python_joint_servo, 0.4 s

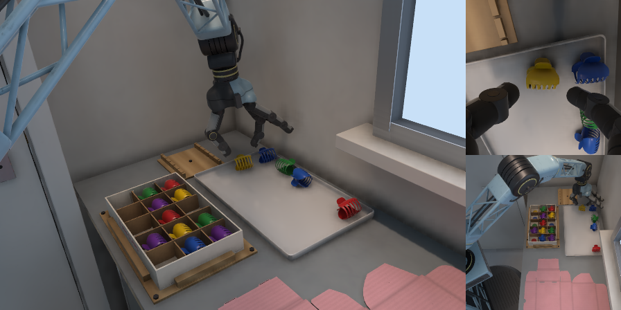R joints 8 50 22 80 -28 52 68, 867 60 80, 8 -8 -99, 72 -68 11, 54, tips 0 -40 176, 30 122 159, 0 37 178, -30 124 157. Torso joints 458. Base. Camera 47 -392 527, 77 45 -46, 47 -88 -8
arm.servo_j([0.132, 0.867, 0.387, 1.395, -0.494, 0.908, 1.183])
arm.gripper.move(0.054)
arm.move_thumb(0.000, -0.040, 0.176)
arm.move_index(0.030, 0.122, 0.159)
arm.move_middle(0.000, 0.037, 0.178)
arm.move_ring(-0.030, 0.124, 0.157)
torso.move(0.458)
base.move(0.000, 0.000, 0.000)

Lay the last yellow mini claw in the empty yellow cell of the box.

arm.servo_j([0.121, 0.893, 0.374, 1.396, -0.501, 0.881, 1.192])
arm.move_index(0.030, 0.126, 0.155)
